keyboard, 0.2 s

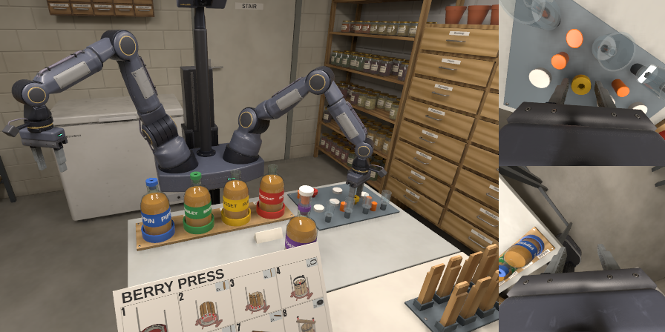R -594 415 836, 0 100 0, -99 0 16, 60. L 454 666 1094, 0 100 0, -74 0 -68, 50. Base. Camera 1447, 1 43 90, 100 -2 0

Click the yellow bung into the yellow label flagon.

L> x40
